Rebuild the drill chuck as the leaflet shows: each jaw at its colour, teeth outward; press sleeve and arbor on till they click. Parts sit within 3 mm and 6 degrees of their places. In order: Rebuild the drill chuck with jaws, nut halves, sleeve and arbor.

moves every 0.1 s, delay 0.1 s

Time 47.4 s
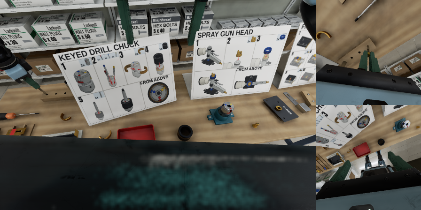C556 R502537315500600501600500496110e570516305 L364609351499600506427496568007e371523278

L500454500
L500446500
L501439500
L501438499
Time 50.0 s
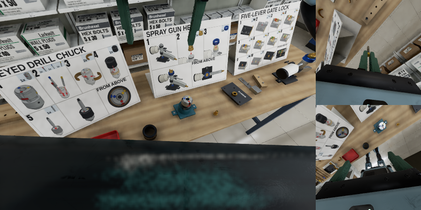C556 R502537314500600501600500496110e566516306 L364554350500600505427496568007e372503268

B502464451
B503463450
B503462449
B502463449
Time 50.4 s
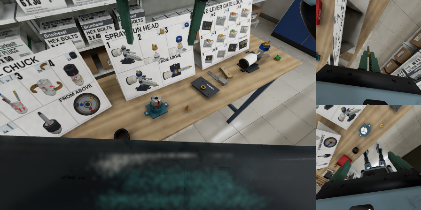C556 R502537314500600501600500496110e566516306 L364554350499600505427496568007e372503268

B502464450
B502465453
B502467455
B502470459
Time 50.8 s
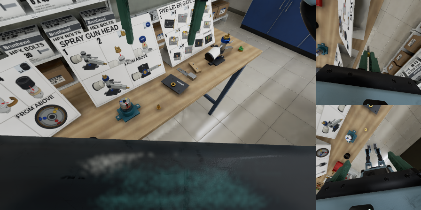C556 R502537314500600501600500496110e567516306 L364554350499600505427496568007e372503269

B502472462
B502475466
B502479471
B502483476
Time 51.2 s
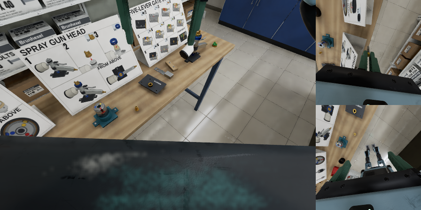C556 R502537314500600501600500496110e567516305 L364554350499600505427496568007e373503269

B501487481
B501490487
B501494493
hold
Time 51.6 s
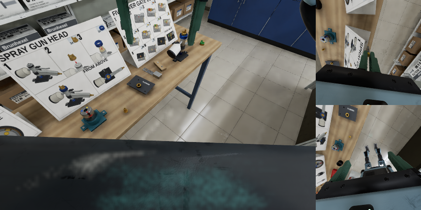C556 R502537314500600501600500496110e569516305 L364554350499600505427496568007e374503271

hold
hold
hold
hold
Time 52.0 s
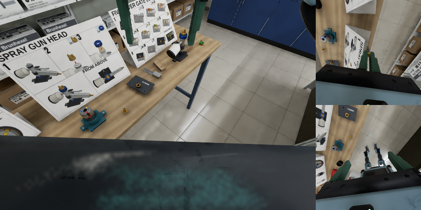C556 R502537314500600501600500496110e570516305 L364555350500600506427496568007e375503271

L504488499499513501500
L507477498498526501500
L511475496497531501500
L516479494497533502500
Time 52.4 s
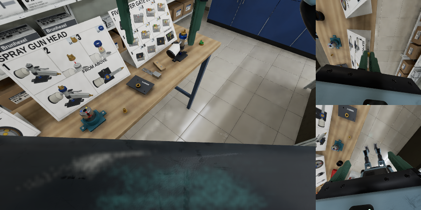C556 R502537314500600501600500496110e570516305 L366548350500600504447497585007e376502271

L521484494497535501500
L526490493497535500500
L529496491497534500500e498498495
L532498490497534500500e497500496
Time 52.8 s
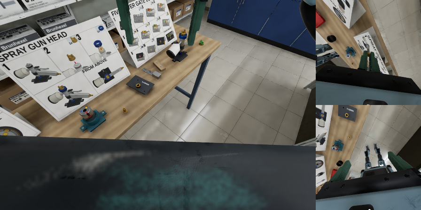C556 R502537314500600501600500496110e570516305 L376542346499600500497500600007e378498271

L533500490496534499500
L532502491496534499500
L532504491497534499500
L530506491497534498500
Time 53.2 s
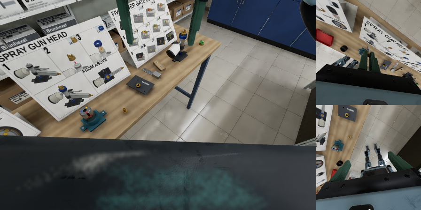C556 R502537314500600501600500496110e570516305 L390543342498600495548505588007e378498269

L529509491496534497500
L527512492496534497500e499506505
L526515493497534497500e498508506
L524518493497534497500
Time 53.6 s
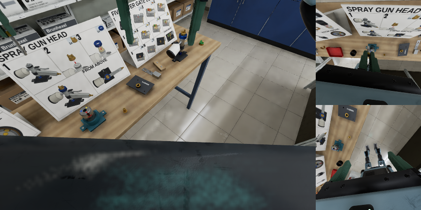C556 R502537314500600501600500496110e570516305 L403547338498600491586507551007e378499270

L522521493496533496500
L522523493496533496500
L521525494497534496500
L519527494497534495500e500511510
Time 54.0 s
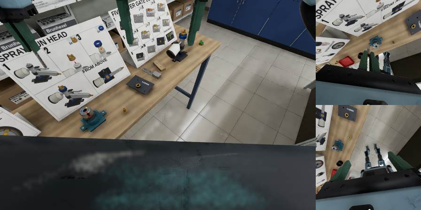C556 R502537315500600501600500496110e570516305 L413557335497599487600503501007e378502274

L519529494496533495500e500513511
L519528494496533495500e501513512
L519528494496534494500
L519528494496534494500
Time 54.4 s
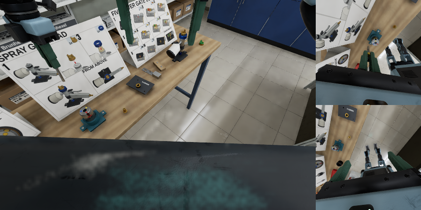C556 R502537314500600501600500496110e570516305 L422569332497598483587495451007e378507278

L517529494496533494500
L514529494497531494500
L508526494497525494500
L503521495498517496500e497513504
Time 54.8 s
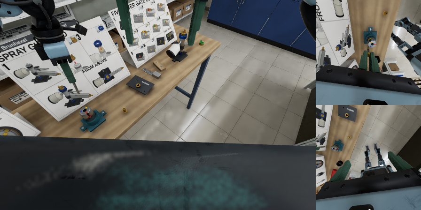C556 R502537314500600501600500496110e570516305 L428582329496598479553484417007e380511284

L501513497499509498500
L500504499
L500499500
hold
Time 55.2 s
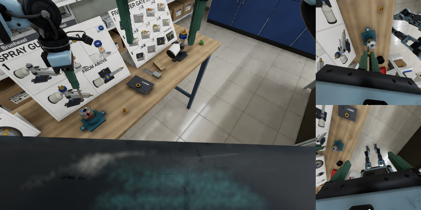C556 R502537314500600501600500496110e570516305 L429586328496597478542482411007e380515285

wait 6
L499500500
hold
hold
hold
L503511498500501500500
L505521496
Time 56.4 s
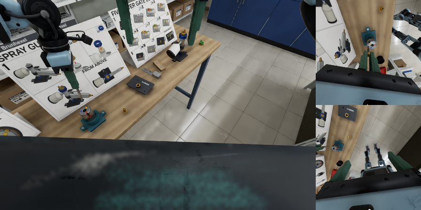C556 R502537314500600501600500496110e570516305 L428586328496597478543482411007e380515285

L503521496500501500500
L502517497
L501514497
L499512497
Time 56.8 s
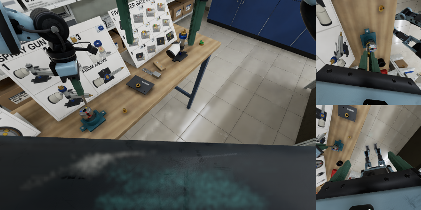C556 R502537314500600501600500496110e570516305 L430594326496597478541482411007e380517286

L499513497
L499516496
L499517496
L499517496e497511501
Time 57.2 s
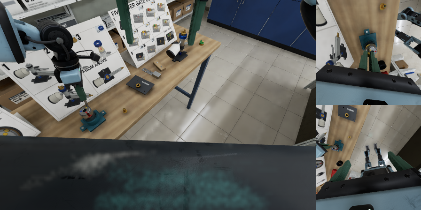C556 R502537314500600501600500496110e570516305 L430601325496597478541482411007e380519287

L499517496e497511501
L498516497e501503502
L499510498e503498502
hold
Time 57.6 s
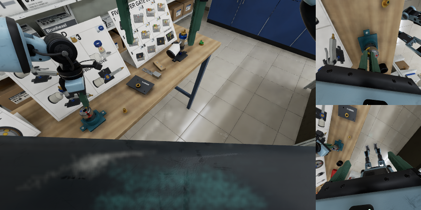C556 R502537314500600501600500496110e570516305 L429608323497597478541481411007e379523288

hold
hold
L500500500500500500510
L500500500500500500509
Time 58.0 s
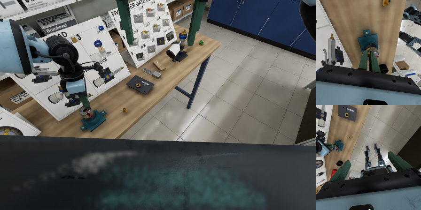C556 R502538315500600501600500496110e570516305 L429609323496597478541481411007e380522289

hold
hold
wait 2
L500487502
L498475502500499500504
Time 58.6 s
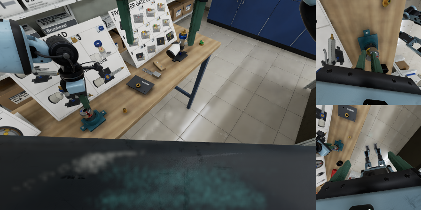C556 R502537315500600501600500496110e570516305 L429609323496597478541481411016e380522288

L487479487502489502500
L473491468502479504505
L464498456503473505500e461509450
L462501452503471506505e458523441
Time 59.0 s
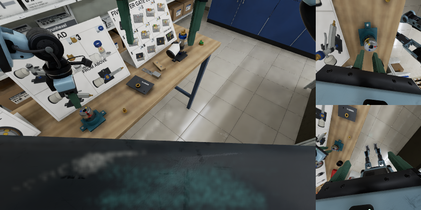C556 R502537315500600500600500496110e570516305 L423601317497598480556485419025e372519279

L463503453503472505500e463533437
L465503456503474505505
L469502459502476504500
L472503462501477503500
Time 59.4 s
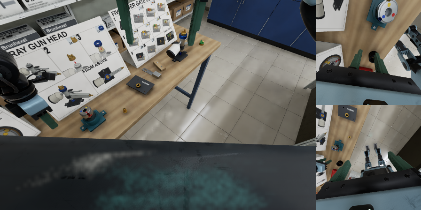C556 R502537314500600501600500496110e570516305 L407602297498599484585494448035e356533251

L472503463501478503506e500560439
L468503459502476504500e509547433
L463503453502472504505e516531425
L460503449502470504500e524518421
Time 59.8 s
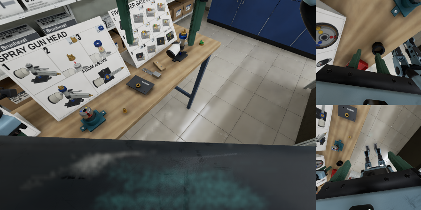C556 R502537314500600500600500496110e570516305 L394603280499599488598499482041e356559222

L459503449502470504505e531514427
L459502450502470504500
L460502450502470503505
L460502450502470502500
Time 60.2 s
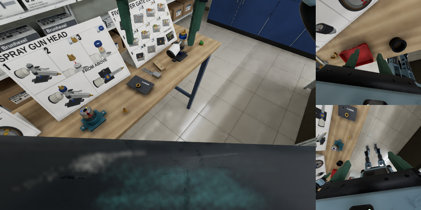C556 R502537315500600500600500496110e570517305 L377604259499600492596503528051e369568189

L459503449502469502505
L460503450502469502500
L460503450502470502505
L461506452502470501500
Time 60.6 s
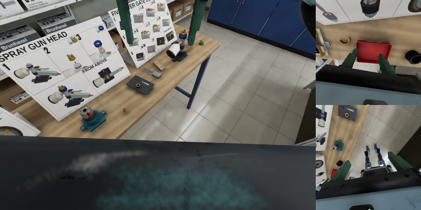C556 R502537314500600501600500496110e570516305 L359605238500600496573502569061e387573171

L465510457502470501500
L476517471501477501500
L489520487500486501500
L496514496500494501500
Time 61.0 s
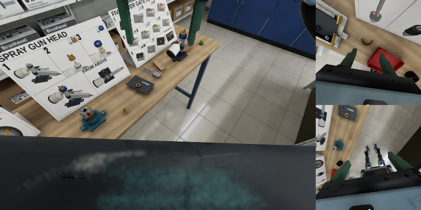C556 R502537314500600501600500496110e570516305 L346610220501600500538500592066e396575166

hold
hold
L499499500500500500500
hold
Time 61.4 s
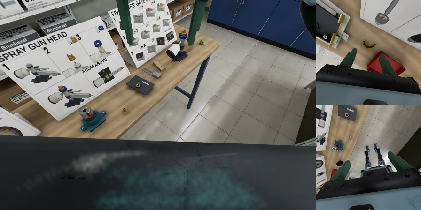C556 R502537314500600501600500496110e570516305 L345614219500600500533500594066e397577166

hold
hold
L499513500
L498527501500499501500
L498531501
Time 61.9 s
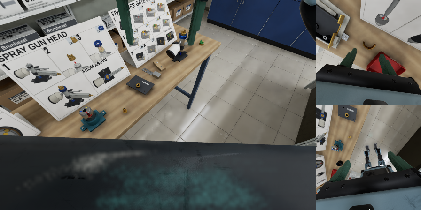C556 R502537314500600501600500496110e570516305 L344616219500600500533500594066e397578166

L499528501
L500523501
L500519500
L500511500
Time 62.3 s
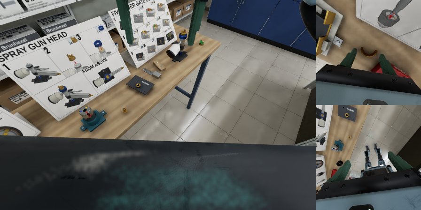C556 R502537314500600501600500496110e570516305 L344628220499600500532500595066e399582167

hold
L500500500
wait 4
L500500500499500500460
L500500500499500500460
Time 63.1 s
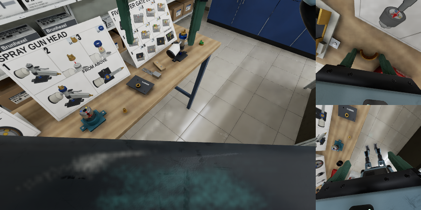C556 R502537314500600501600500496110e570516305 L343631220499600500532500595066e400583167

L500500500500500500460
L500500500500500500460
L500500500500500500490
L500500500500500500490
L500500500500500500490
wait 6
L500487501
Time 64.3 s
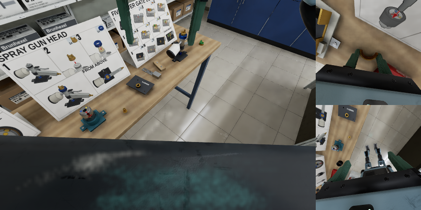C556 R502537314500600501600500496110e570516305 L343631220499600500532501595050e400582167

L502475503501501500500
L511473514501508500500e494494500
L522474526500516500500e491494502
L529474534499522500500e485493506
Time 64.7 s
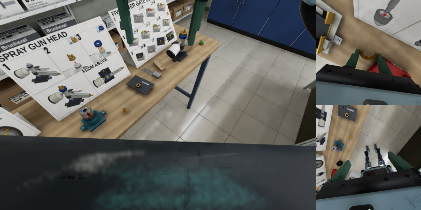C556 R502537315500600501600500496110e570516305 L346623223499600501537500593050e398580167

L532475539500525499500
L534475541500526499500e474487511
L534475541500526499500e467477514
L535478542500527499500e464480521
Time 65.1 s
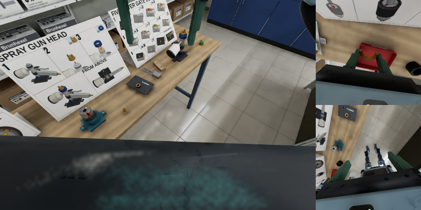C556 R502537314500600501600500496110e570516305 L360611239499600500568501574050e390576170

L536481544500527499500e462488532
L537484546501526499500e461490540
L537488545500526499500
L537491546500527499500
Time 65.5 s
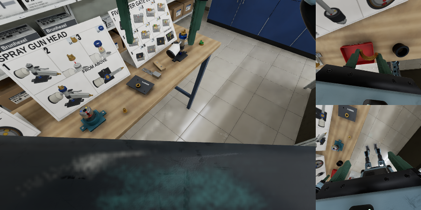C556 R502537314500600501600500496110e570516305 L376603258499600500591501541050e373569184

L537494547500526499500
L539497547501526500500
L540499547501526500500
L539499546501526499500
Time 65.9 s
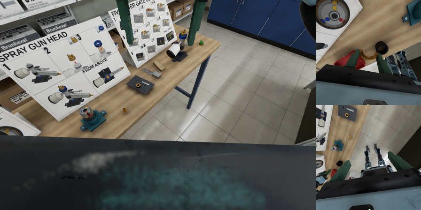C556 R502537315500600501600500496110e570516305 L393600277499600500600501501050e358560211

L538499547501526499500
L538500548501526499500
L538500547501525499500
L535502543501524499500e519468563
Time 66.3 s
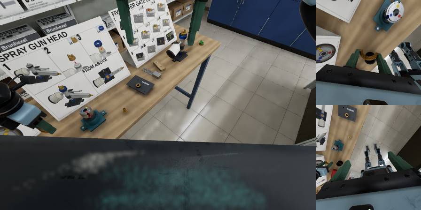C556 R502537315500600501600500496110e570516305 L410600297499600500592500462050e355540245

L530505537501522499500e522477552
L517513522501516499500e515488531
L505516509502510499500e507494512
L499514501e502500504
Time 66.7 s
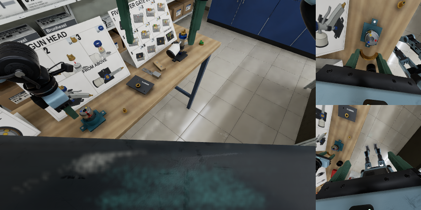C556 R502537314500600501600500496110e570516304 L422603311500600500576500435050e362529266

L500502501501501500500
L500500501
hold
hold
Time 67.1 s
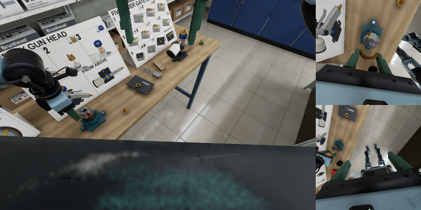C556 R502537314500600501600500496110e570516305 L423606311500600501573500432050e363528267

hold
hold
L501510500
L501521500
L501526501500499500500e506498511
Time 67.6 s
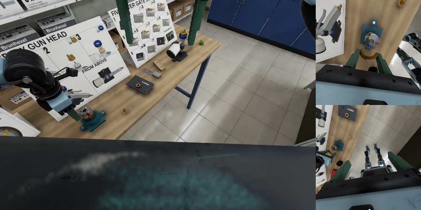C556 R502537314500600501600500496110e570516305 L423608311500600501573500432050e363528268

L501524502e509493513
L503515504e509493513
L505507505e509493512
L505503506
